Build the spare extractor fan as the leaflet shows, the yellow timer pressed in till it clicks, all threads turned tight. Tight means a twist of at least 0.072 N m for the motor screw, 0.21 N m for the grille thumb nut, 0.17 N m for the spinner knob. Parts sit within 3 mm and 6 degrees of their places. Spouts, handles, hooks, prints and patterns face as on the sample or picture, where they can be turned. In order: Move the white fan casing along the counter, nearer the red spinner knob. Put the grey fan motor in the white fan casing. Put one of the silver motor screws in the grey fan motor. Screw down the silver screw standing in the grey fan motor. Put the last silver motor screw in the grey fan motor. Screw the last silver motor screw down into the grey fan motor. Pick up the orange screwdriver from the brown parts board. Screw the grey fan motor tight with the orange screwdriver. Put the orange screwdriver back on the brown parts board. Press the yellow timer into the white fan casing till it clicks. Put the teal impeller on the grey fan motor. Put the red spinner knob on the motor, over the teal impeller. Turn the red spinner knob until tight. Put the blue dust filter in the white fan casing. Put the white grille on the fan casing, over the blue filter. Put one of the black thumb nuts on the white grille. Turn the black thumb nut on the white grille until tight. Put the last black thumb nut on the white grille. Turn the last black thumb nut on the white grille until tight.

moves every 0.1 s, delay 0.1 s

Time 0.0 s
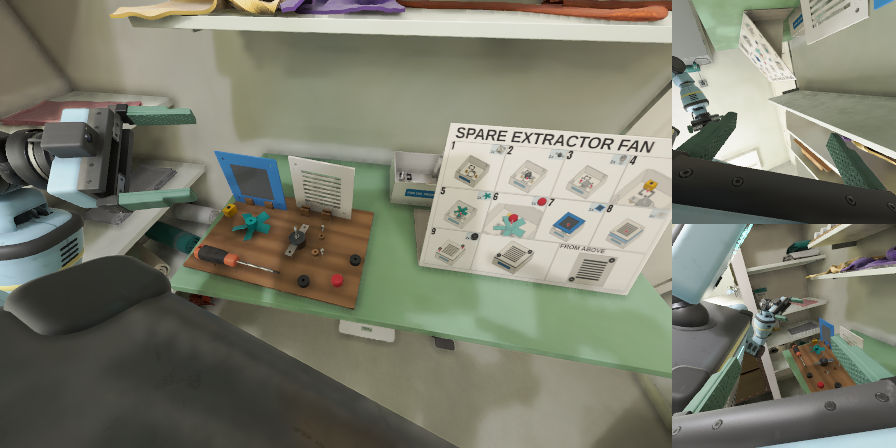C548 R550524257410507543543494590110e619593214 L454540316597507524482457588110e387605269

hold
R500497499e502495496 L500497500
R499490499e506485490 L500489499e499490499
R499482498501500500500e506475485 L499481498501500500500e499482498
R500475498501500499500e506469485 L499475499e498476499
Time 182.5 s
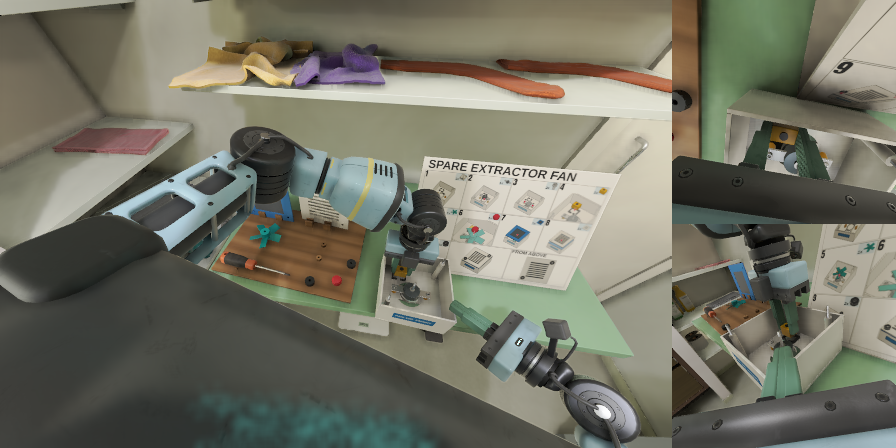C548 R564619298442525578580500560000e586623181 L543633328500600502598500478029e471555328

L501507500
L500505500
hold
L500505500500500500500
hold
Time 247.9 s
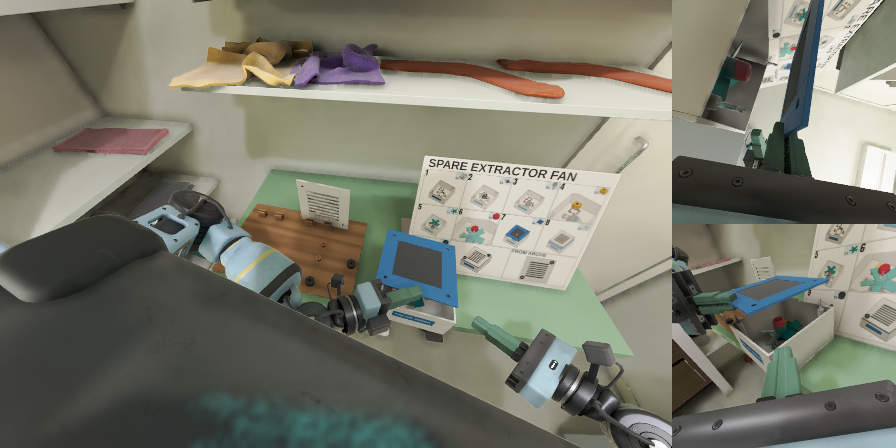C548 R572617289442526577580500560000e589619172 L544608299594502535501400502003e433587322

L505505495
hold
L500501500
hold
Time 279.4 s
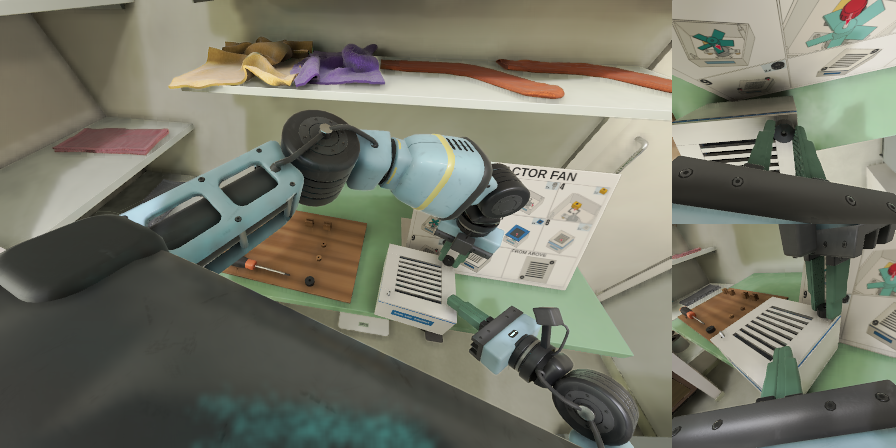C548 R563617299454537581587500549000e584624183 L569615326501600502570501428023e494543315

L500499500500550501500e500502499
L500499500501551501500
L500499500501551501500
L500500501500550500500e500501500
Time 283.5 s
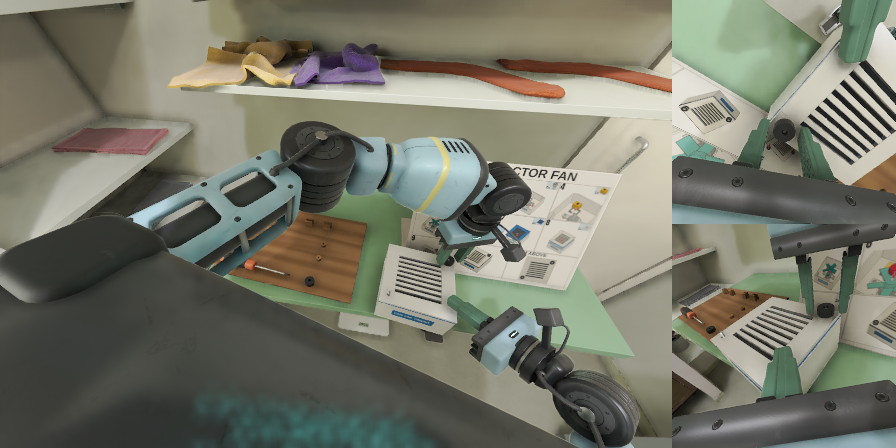C548 R563616299454537581587500549000e584624183 L569615326501600502411501453036e494547315

L500500500500449500500
L500500500501450500500
L500501500500450500500e500497499
L500500500500449499500
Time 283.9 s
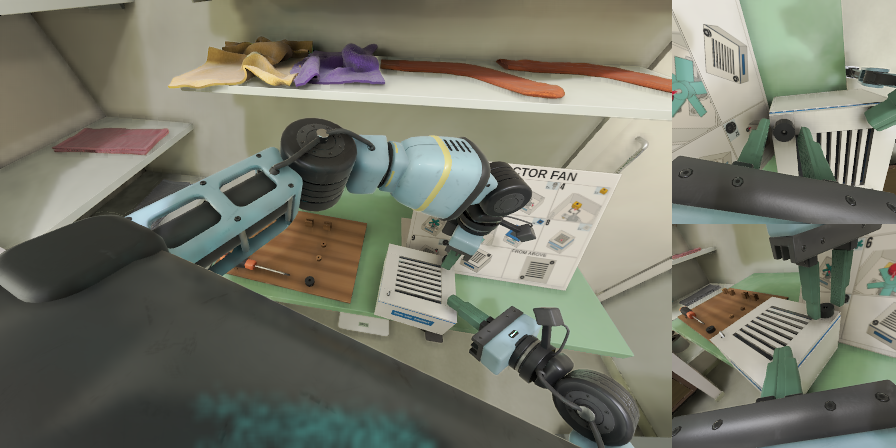C548 R563617299454537581587500549000e585624183 L569615326500600502460502408036e494545315

L500499501500449499500
L500501501500449500500e502496499
L500500500500449500500
L501500499500450500500
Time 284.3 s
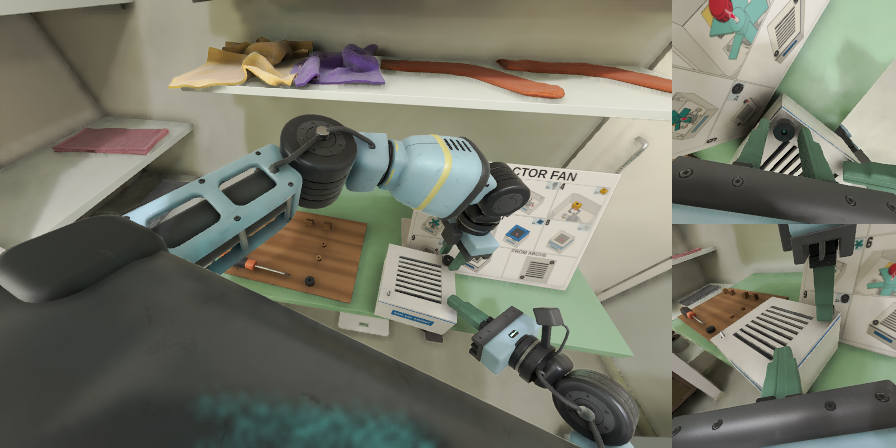C548 R563616299454537581587500549000e585624183 L569615326501600503536502407036e495543315

L500500500500450500500e502496498
L500500500500449500500
L500499500500449499500
L500501500500450499500e501496499
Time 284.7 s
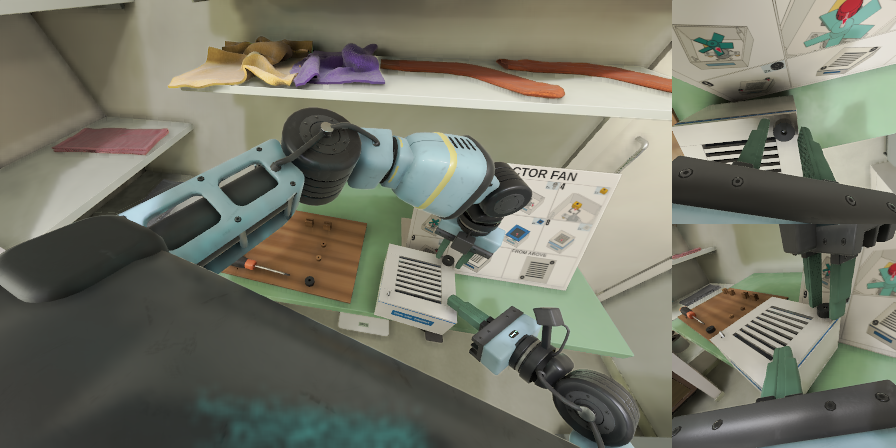C548 R563617299454537581587500549000e584624183 L569615326500600503591501458036e495542315

L500501501500450500500
L501500500500449500500
L500501500500449500500e502495498
L500500501500454500500
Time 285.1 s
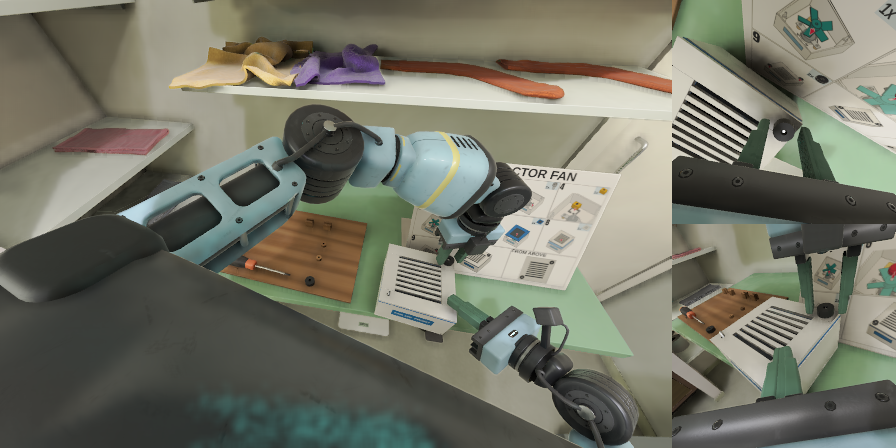C548 R563617300454537581587500549000e585624183 L569615326500600502594499534036e496540314

L500500500500462500500
L500500500500474500500
hold
L500500500500498500500
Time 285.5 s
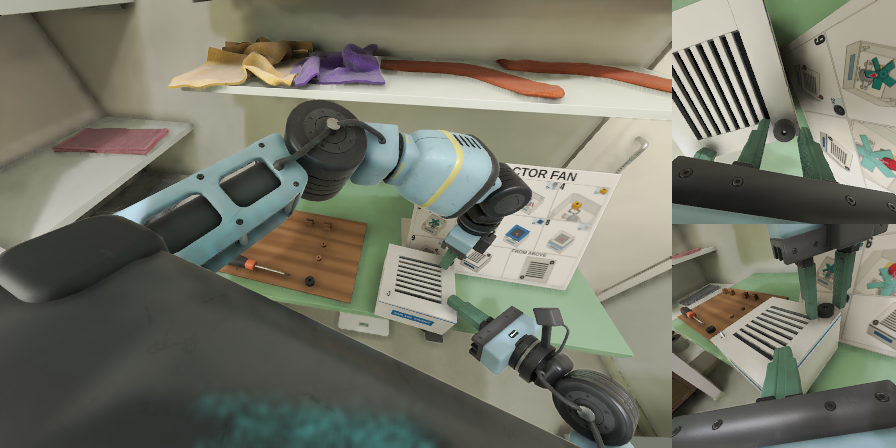C548 R563617299454537581587500549000e584624183 L569615326500600502567498574036e496540313

hold
L500500500500500500480
hold
hold
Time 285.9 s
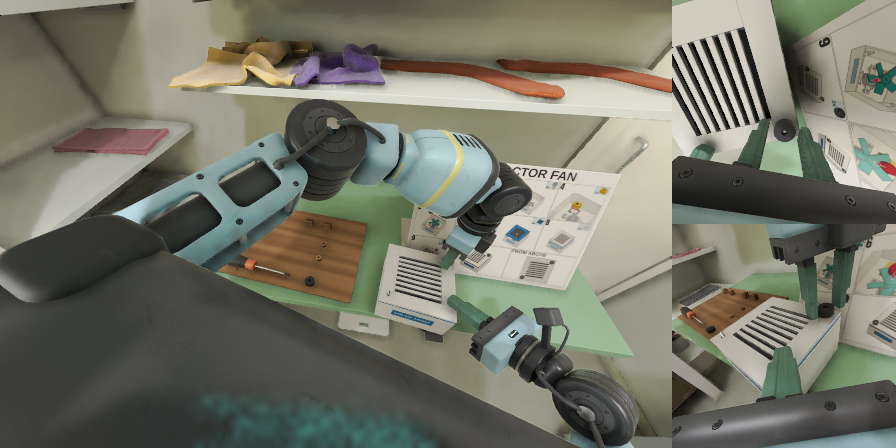C548 R563617299454537581587500549000e584624183 L569615326500600502567498574024e496540313

hold
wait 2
L500500500500507500490
L500500500500520500500e500499500
L500500500500533500500
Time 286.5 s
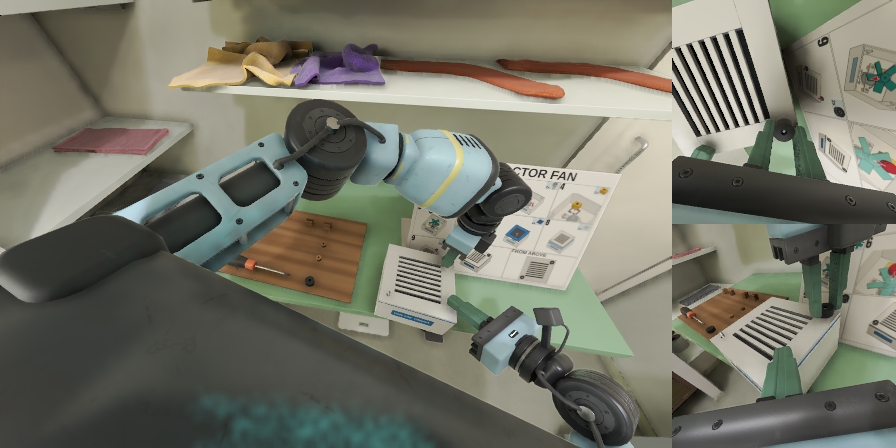C548 R563617299454537581587500549000e585624183 L569615326500600502577498564024e496540313

L500500500500543500500
L500500501500549500500e499504501
L501500501500551500500
L501500501500551500500
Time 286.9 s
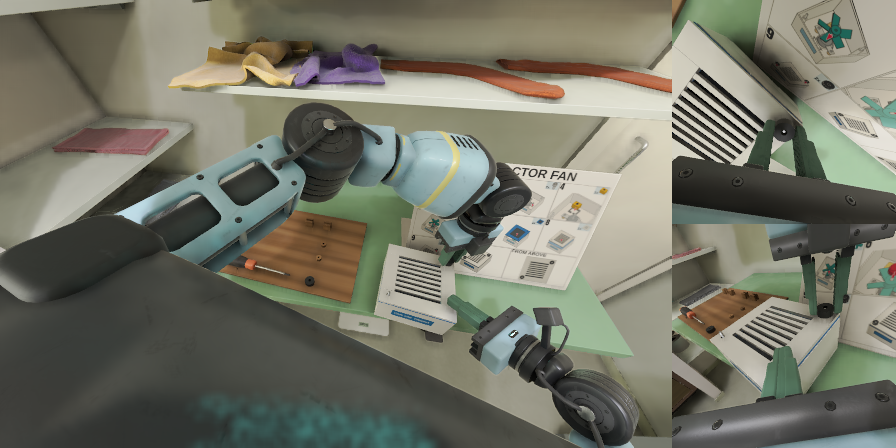C548 R563617300454537581587500549000e585624183 L569615326501600503600499508024e495542314

L500500500500551501500e499503502
L500500500500551501500
L500500500500551501500e499503501
L500500500500551501500
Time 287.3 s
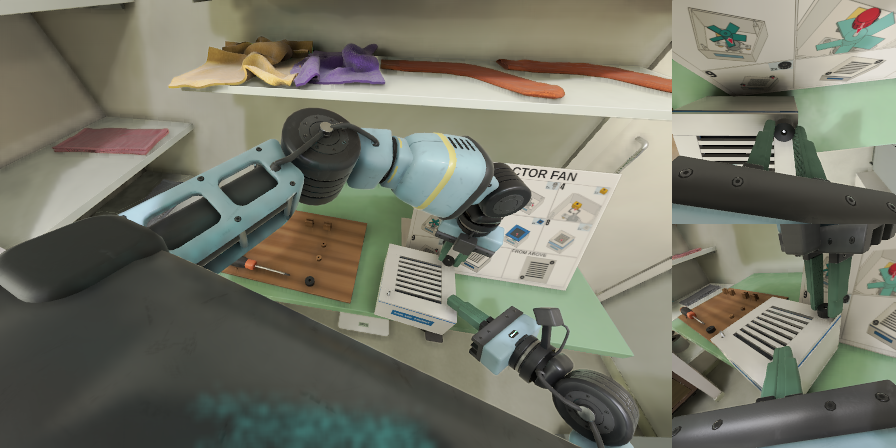C548 R563617299454537581587500549000e584624183 L569615326501600503577501436024e494543315

L500500500500551501500e500502499
L500500500500551501500
L500500500500551501500
L500500500500551501500e500502500
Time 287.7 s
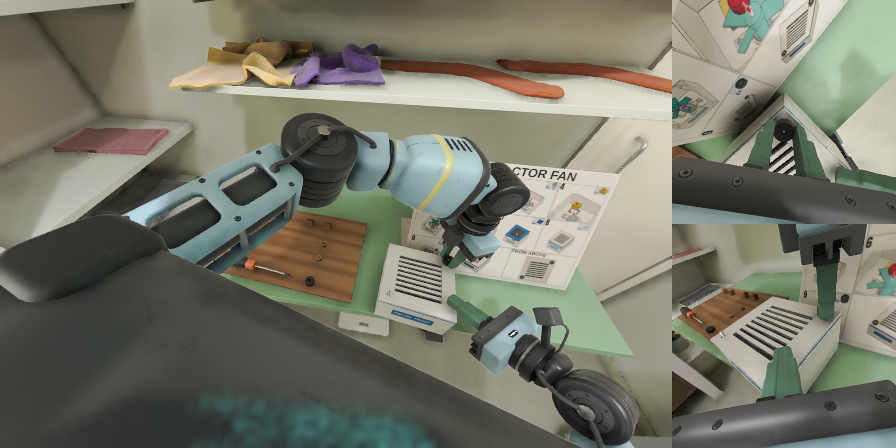C548 R563617300454537581587500549000e585624183 L569615326501600502510502401024e494545315

L500500500500552500500
L500500500500552500500
L500500500500551501500e500501499
L500500500500551501500
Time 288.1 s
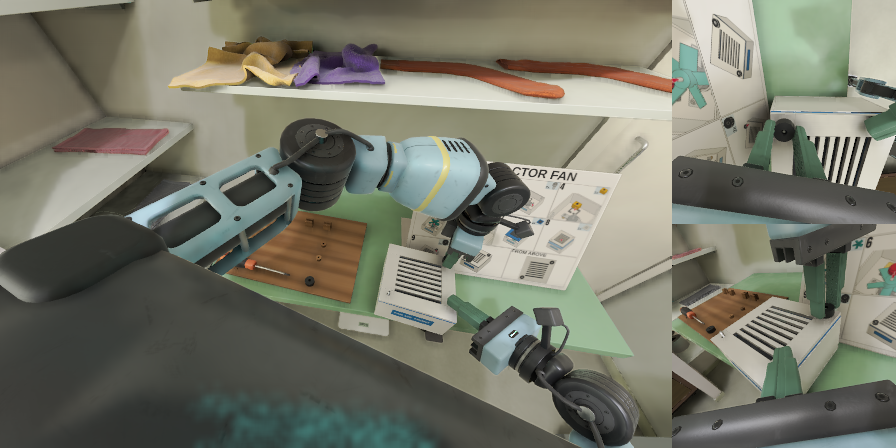C548 R563617299454537581587500549000e585624183 L569615326501600502430502429024e494546315

L500500500500551500500
L500500500500551500500e500502500
L500500500500551501500
L500500500500551501500
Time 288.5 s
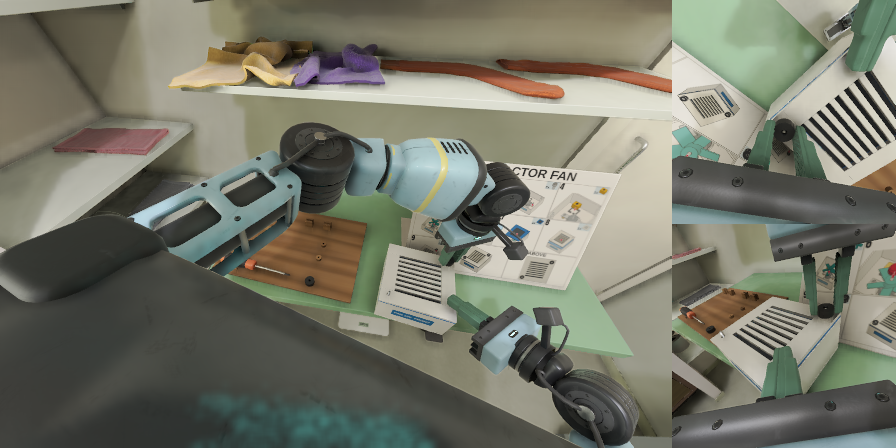C548 R563617300454537581587500549000e585624183 L569615326501600502401501489024e494547316

L500499500500551501500e500501500
L500499500500551501500
L500499500500551501500
L500499500500546501500e501499499
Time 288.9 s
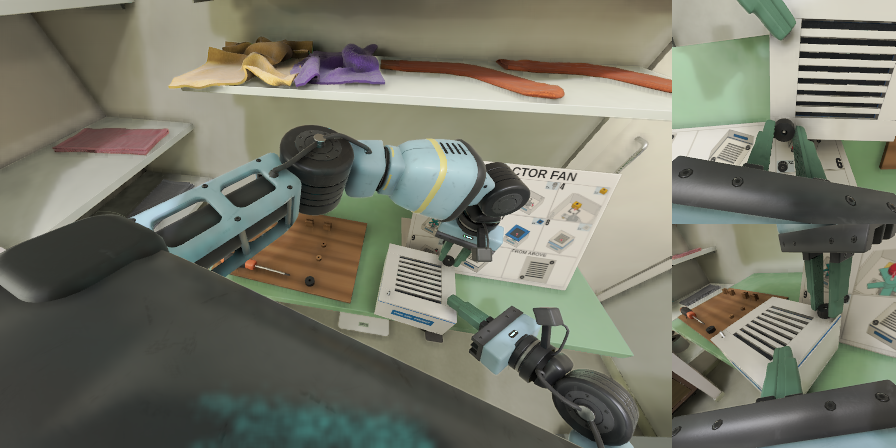C548 R563617299454537581587500549000e584624183 L569615326501600502422500562024e493549316

L500499500501538501500
L500499500501526500500
hold
L500500501500503500500
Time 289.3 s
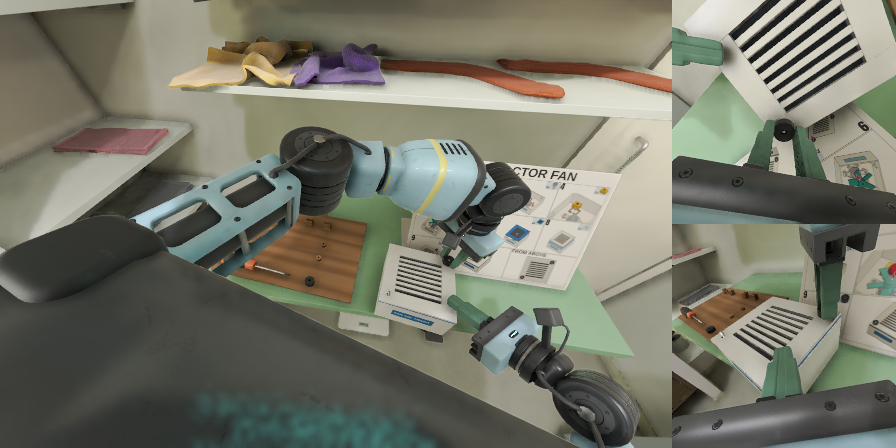C548 R563617299454537581587500549000e584624183 L569615326501600502460499592024e493548316

hold
hold
hold
L500499500501499500513
hold
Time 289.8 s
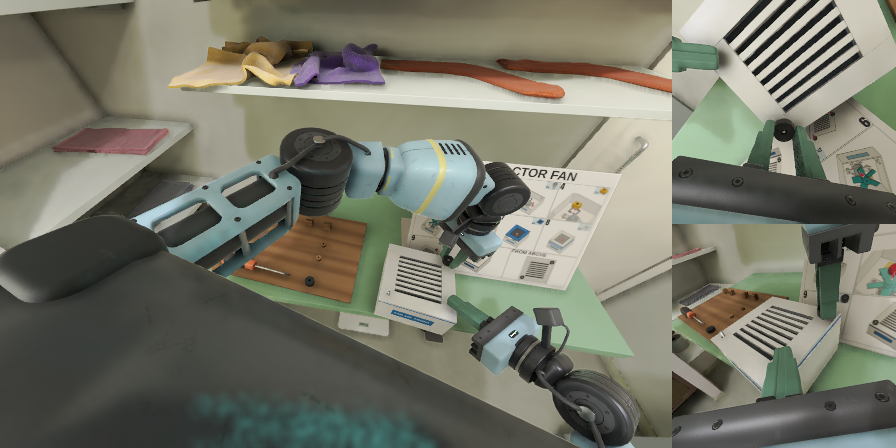C548 R563617299454537581587500549000e584624183 L569615326501600502461499592024e493549316

hold
L500501500
L500501500500494500500
L500501500500481500500
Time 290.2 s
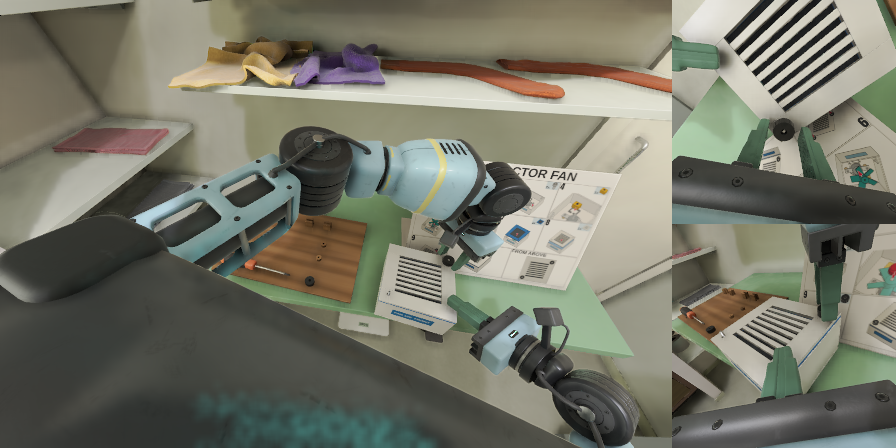C548 R563617299454537581587500549000e585624183 L569615326501600502459498591037e493548316

L500500500500467500500e501498499
L500500500500457500500
L500500500500451500500e501497499
L500501500500449500500
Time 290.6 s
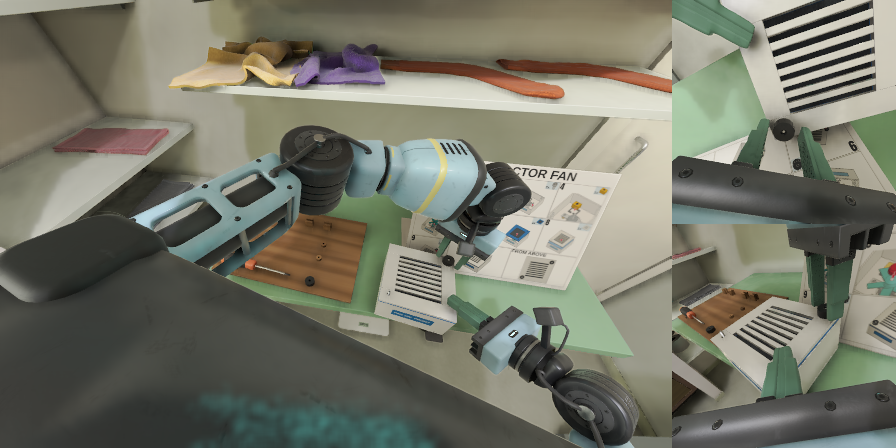C548 R563617300454537581587500549000e585624183 L569615326501600502418499558037e494548316

L501499501500449500500
L500500500500449500500e500497500
L500500500500449499500
L500500500500449499500e500496500
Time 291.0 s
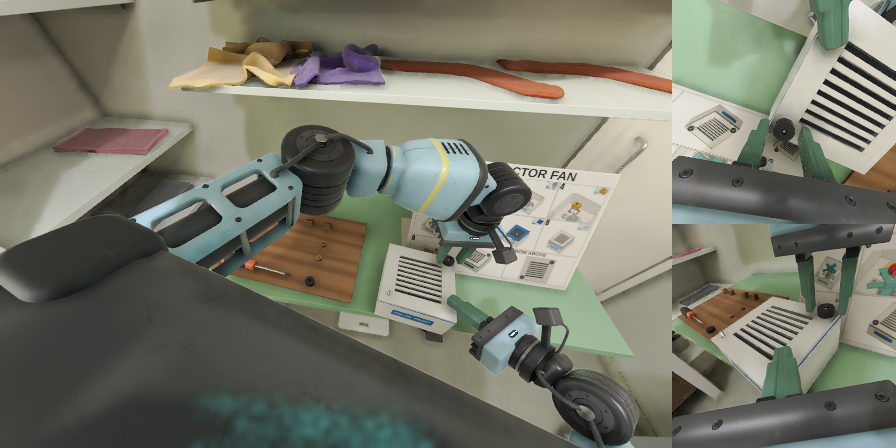C548 R563617299454536581587500549000e584624183 L569615326500600502401501484037e494547316

L500500501500449500500
L500500500500449500500
L500501500500449500500e501497500
L500500501500449500500
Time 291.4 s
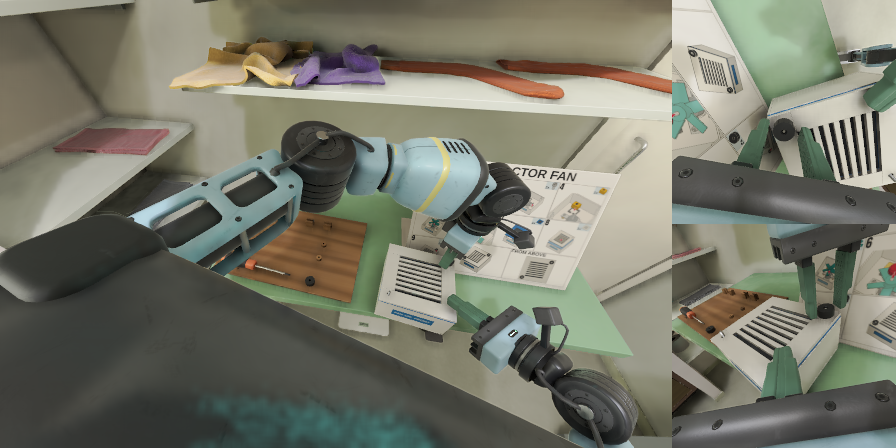C548 R563617300454537581587500549000e585624183 L569615326501600502450502414037e494546315

L500500500500449500500
L500500500500449499500e501495499
L500500500500448499500
L501499500500449500500
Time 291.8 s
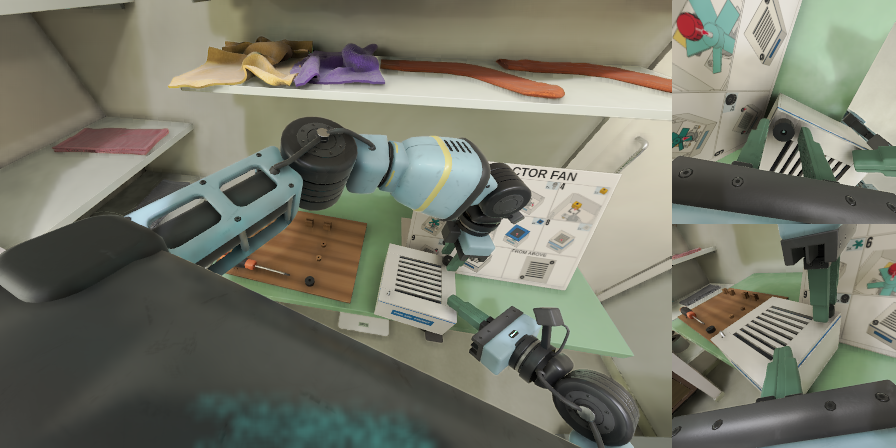C548 R563617300454537581587500549000e585624183 L569615327501600503516503401037e494544315

L500501500500449500500e502497499
L500500500500449500500
L500500500500449500500
L500500500500449499500e501495499
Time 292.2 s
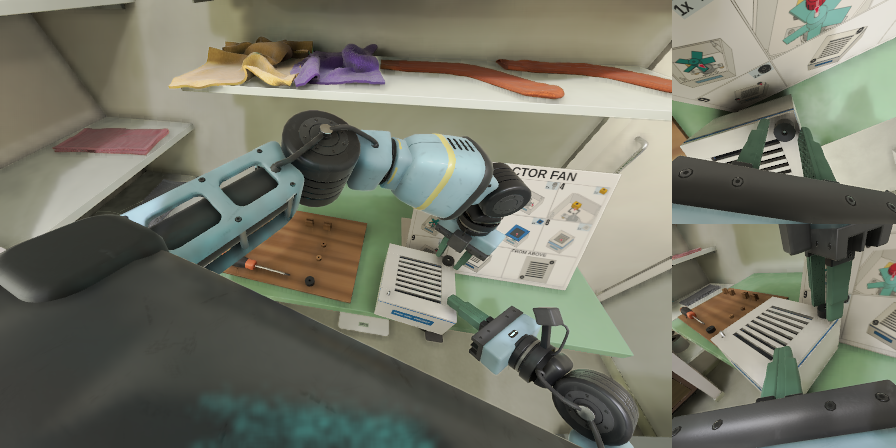C548 R563617300454537581587500549000e585624183 L569615326500600502581501441037e495543315

L500500501500449499500
L500500501500449500500
L500501500500449500500e503496498
L501500500500449500500
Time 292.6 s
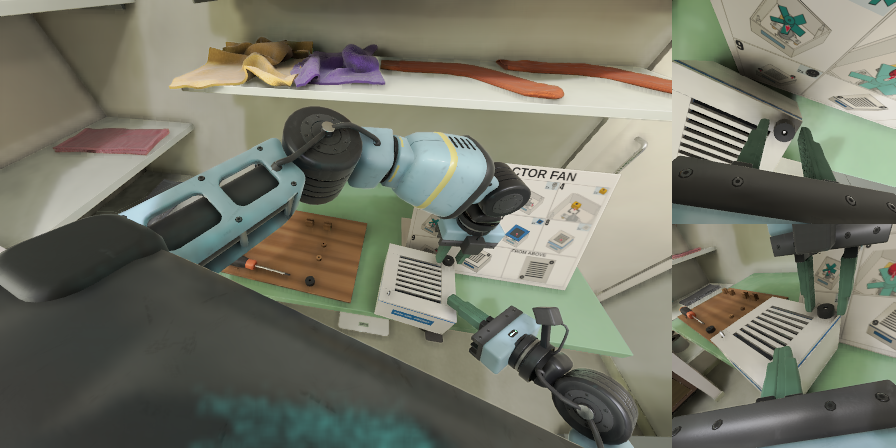C548 R563617300454537581587500549000e585624183 L569615326500600502599499515037e496541314

L500500500500453500500
L500501500500462500500e501495498
L500500501500475499500
L500499501500489500500
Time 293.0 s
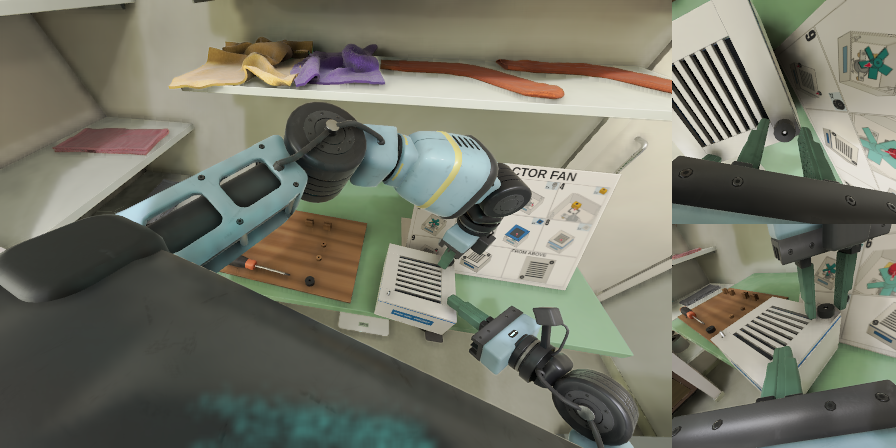C548 R563617300454537581587500549000e585624183 L569615326500600502571498571037e496539313

L500500500500497500500
hold
L500501500500500500479
hold
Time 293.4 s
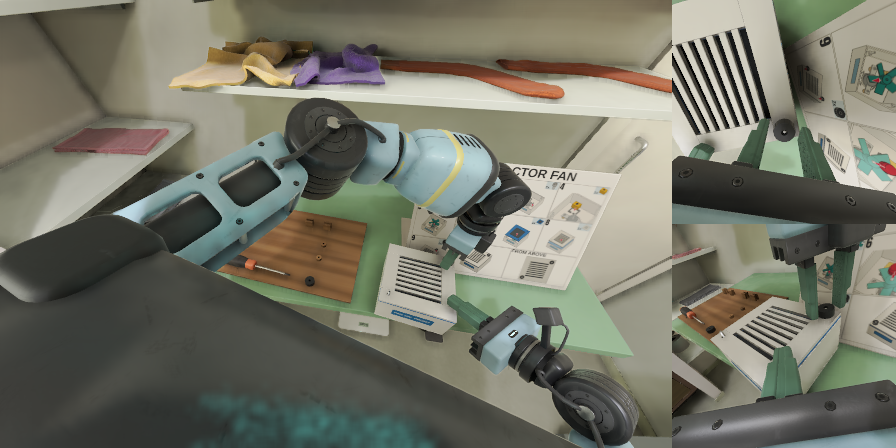C548 R563617300454537581587500549000e585624183 L569615326501600502566498575036e496539313

hold
L500500500
L500500500500508500500
L500500500500520500500
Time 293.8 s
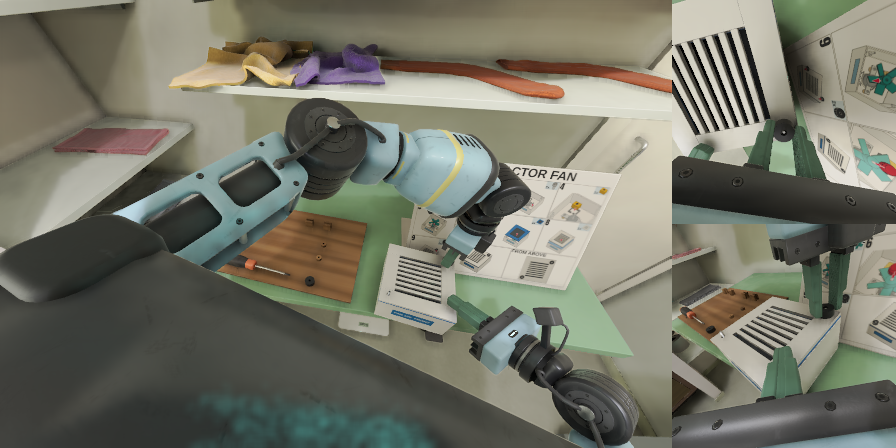C548 R563617300454537581587500549000e585624183 L569615326501600502568498574023e496540313

L500500500500532500490
L500500500500543500500e499503501
L500500500500549501500
L500500500500551501500
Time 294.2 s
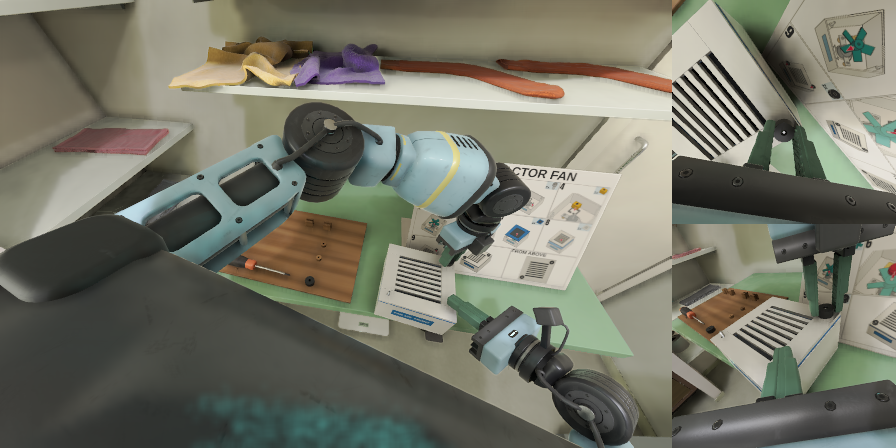C548 R563617300454537581587500549000e585624183 L569615326501600502596499528023e496541314

L500500500500551500500e499503502
L500500500500551501500
L500500500500551501500
L500500500500551501500e500503501
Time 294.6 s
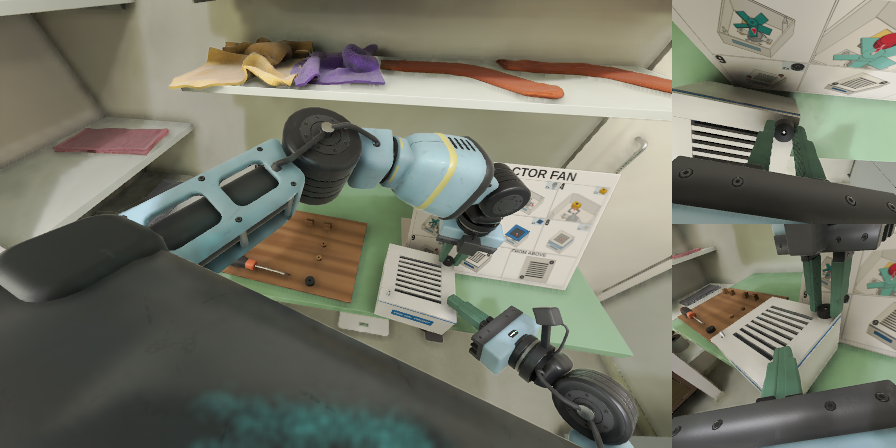C548 R563617300454537581587500549000e585624183 L569615326501600503588500453023e495543315

L500500500500551501500
L500500500500551501500
L500500500500551501500e500502499
L500500500500551501500
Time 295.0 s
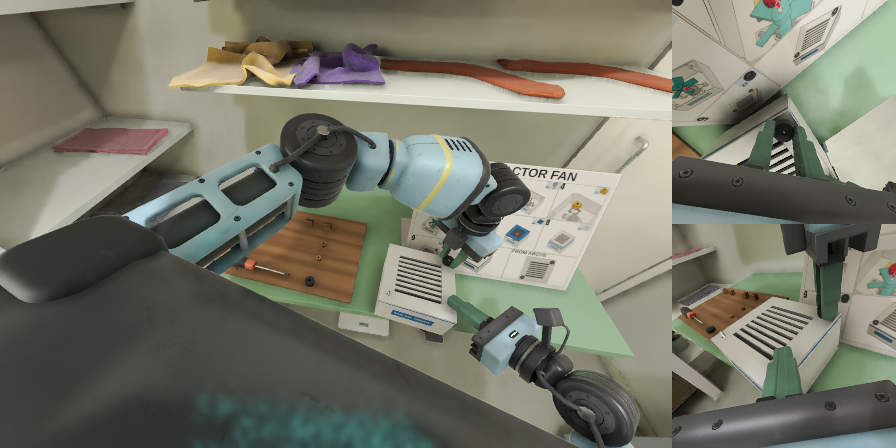C548 R563617299454537581587500549000e584624183 L569615326501600502530502404023e494545315

L500500500500551501500
L500500501501552501500e500501500
L500500501500552500500
L500500501500551500500
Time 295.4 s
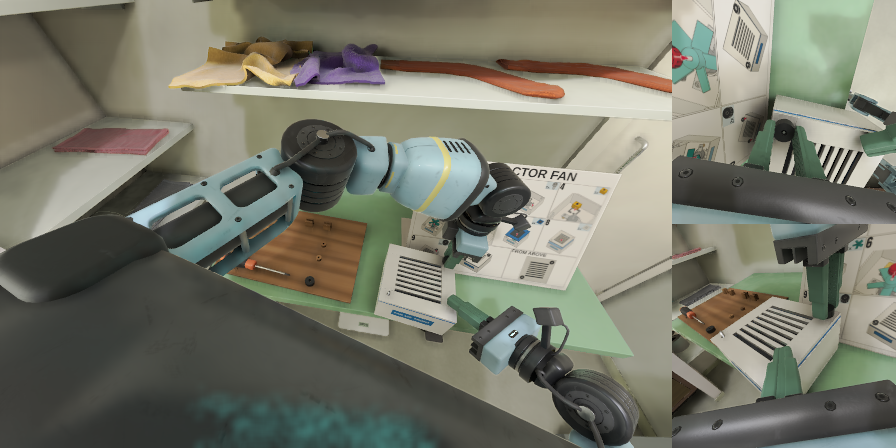C548 R563617299454537581587500549000e584624183 L569615326501600502453502412023e494546315

L500500501500551500500e499501500
L500500501500551500500
L500500501500551500500
L500499500500551500500e500501500
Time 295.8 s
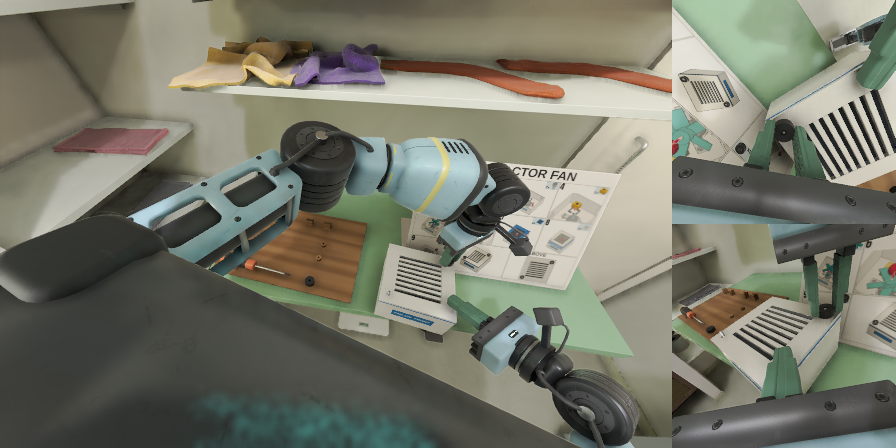C548 R563617300454537581587500549000e585624183 L569615326501600502405501470023e494548316

L500499500500551500500
L500499500500551501500
L500499500500551501500e501500500
L500499500500551500500
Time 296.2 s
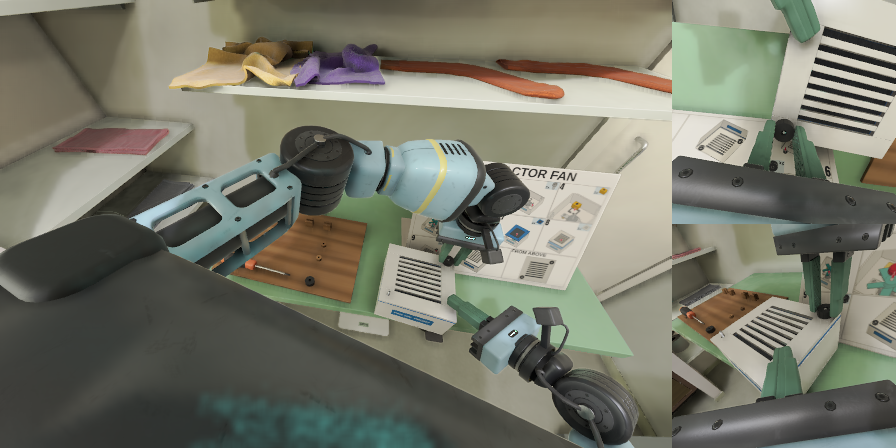C548 R563617300454537581587500549000e585624183 L569615326501600502411500545023e494548316

L500499500500547500500
L500499500501538501500
L500499500501525501500e502498498
L500499500500512500500
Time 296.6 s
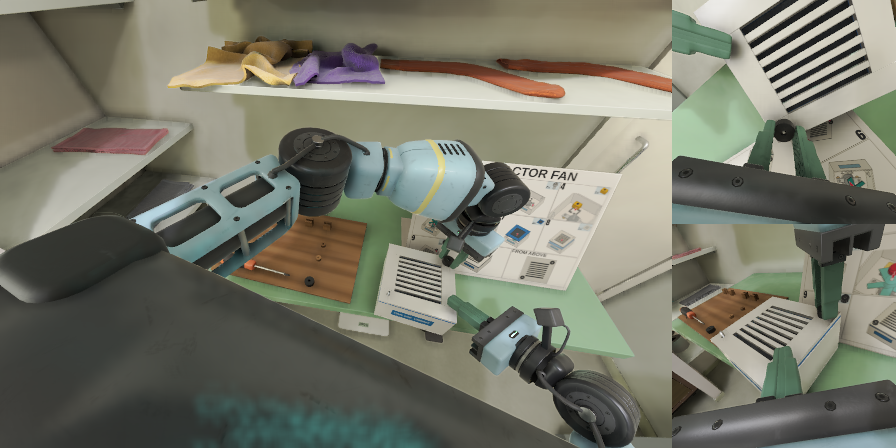C548 R563616299454537581587500549000e584624183 L569615326501600502455499589023e493549316

hold
hold
L500499500501500500513
hold
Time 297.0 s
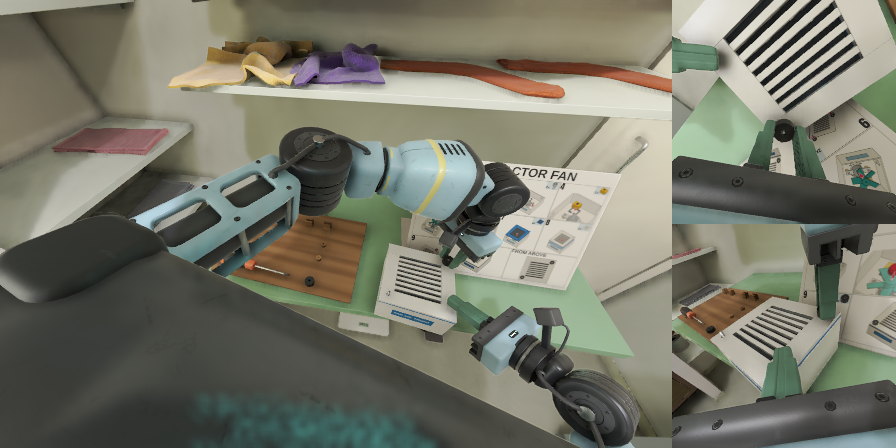C548 R563617299454537581587500549000e584624183 L569615326501600502461499592026e493548316

hold
hold
L500501500499497500500
L500501500499487500500
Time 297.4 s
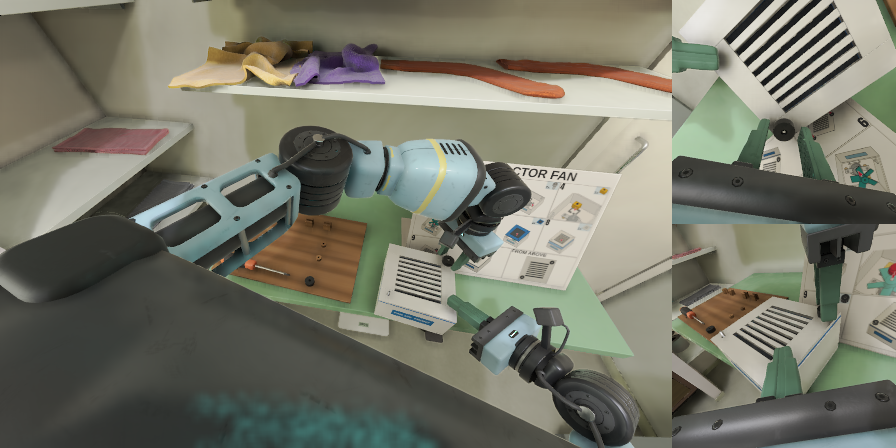C548 R563617299454537581587500549000e585624183 L569615326501600503460498592036e493548316

L501501501500474500500
L501500501500462500500e502497498
L500500500500453500500
L500499500500449500500
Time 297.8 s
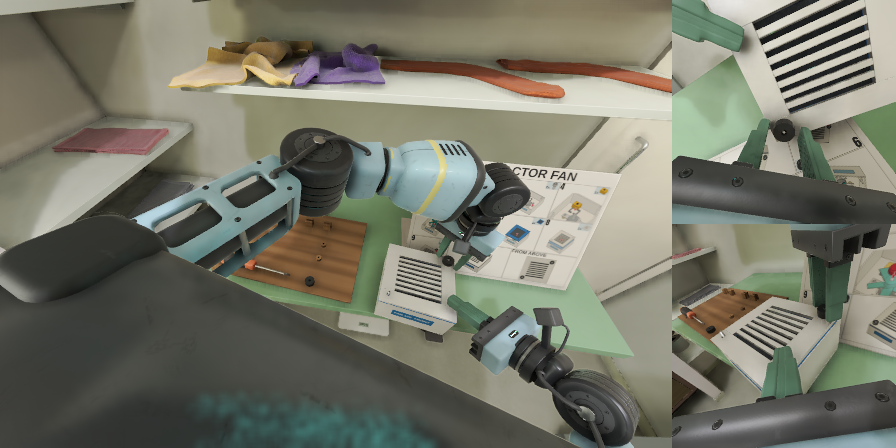C548 R563617300454537581587500549000e585624183 L569615327501600502424499565036e494548316

L500501500500449500500e501498500
L500500501500449500500
L500500500500449500500
L500500500500449500500e501496499
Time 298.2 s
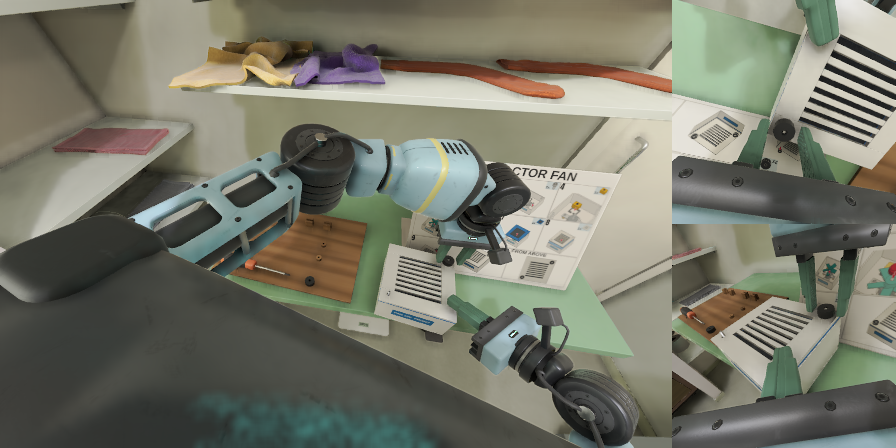C548 R563617299454537581587500549000e584624183 L569615326501600502400501493036e494548316

L500500500500449500500
L500499500500449500500
L500501500500449500500e501497500
L500500501500449500500
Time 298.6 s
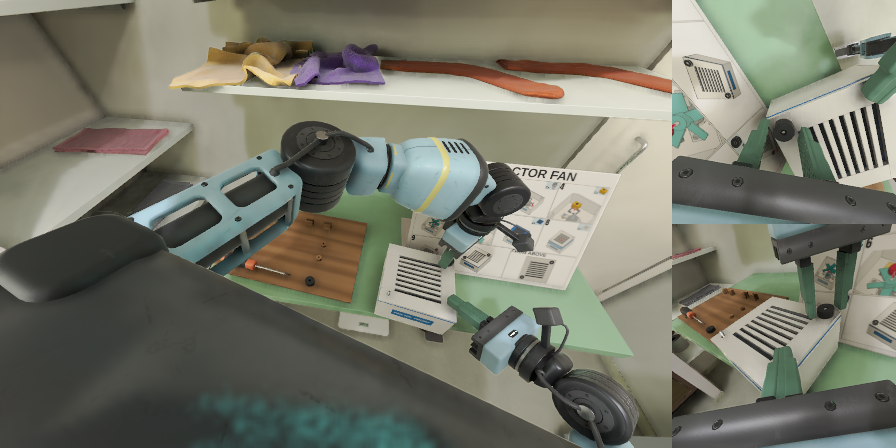C548 R563617300454537581587500549000e585624183 L569615326501600502434502425036e494546315

L500500500500449500500
L500500500500449500500e501496499
L500500500500449500500
L501499501501449500500
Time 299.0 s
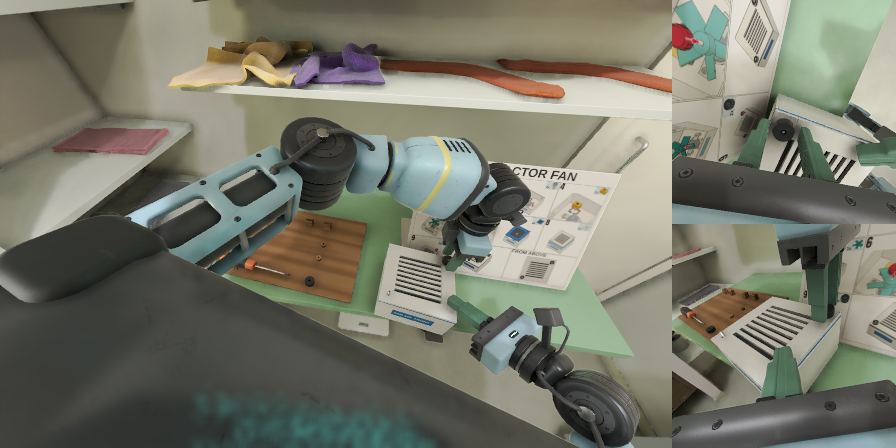C548 R563617299454537581587500549000e584624183 L569615326500600502506502400036e494544315

L501500500500449500500e501497498
L500500500500449499500
L500500500500449499500
L499501500500449500500e502496498
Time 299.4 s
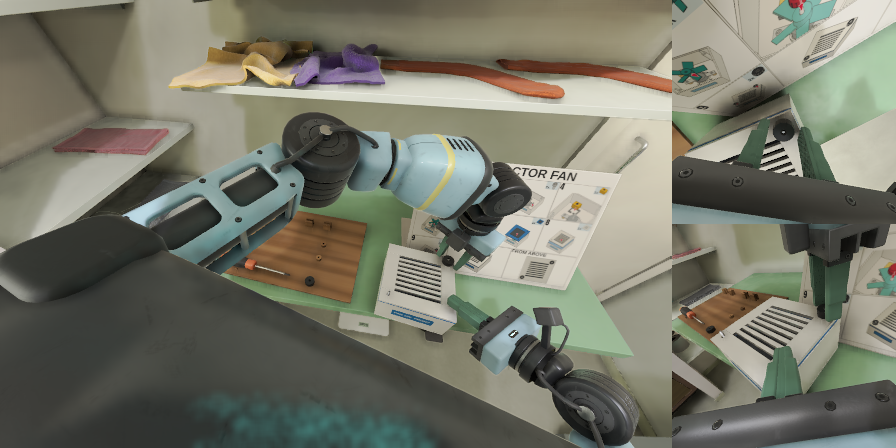C548 R563617300454537581587500549000e585624183 L569615326501600503574501433036e495544315

L500501500500449500500
L501500500500449500500
L500501500500449500500e502495499
L500500501500449500500
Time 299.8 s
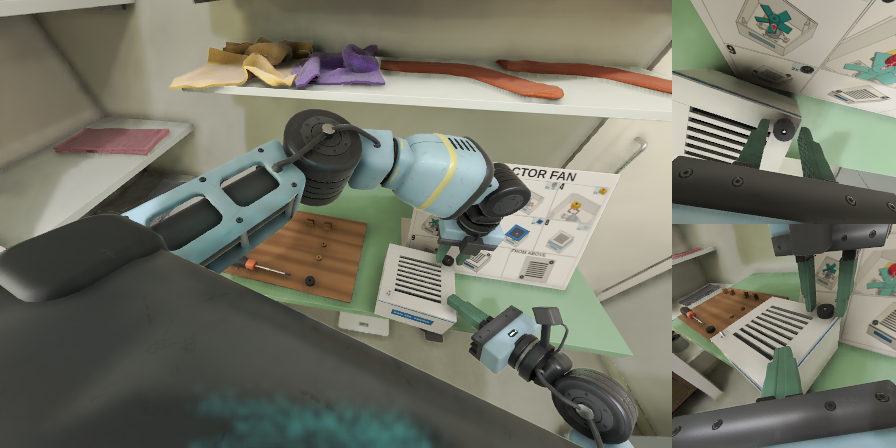C548 R563617300454537581587500549000e585624183 L569616326500600502600500505036e496542314

L500500501500451500500
L500499501501458499500e501494498
L500500500501467499500
L500500500500481500500
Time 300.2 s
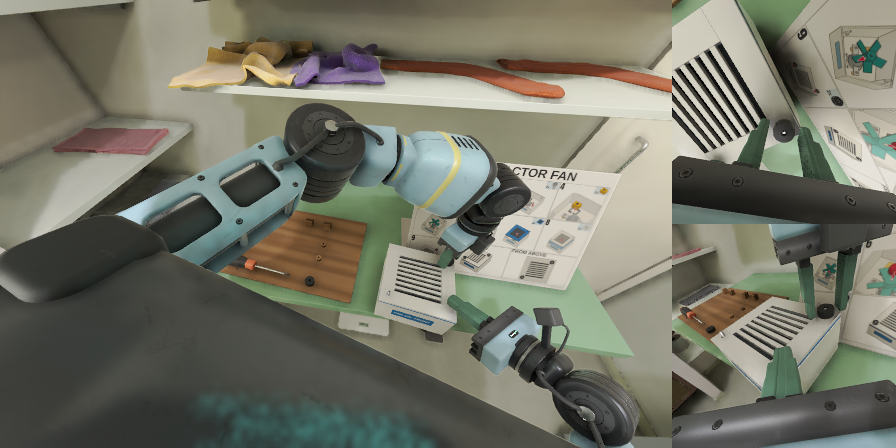C548 R563617300454537581587500549000e585624183 L569615327501600503575497567036e496540313

hold
hold
L501499500500500500480
hold
